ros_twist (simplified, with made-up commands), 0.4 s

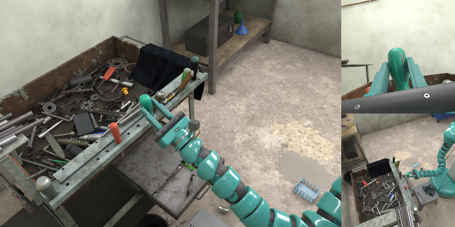R 735 47 585, 87 2 50, -2 -100 7, 34. Camera 260 434 1136, 51 -51 -69, -76 -65 -8

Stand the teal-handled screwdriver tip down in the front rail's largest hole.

twist: {linear: {x: 0.111, y: 0.003, z: 0.103}, angular: {x: 0.13, y: -0.11, z: -0.08}}
gripper: {position: 0.028}
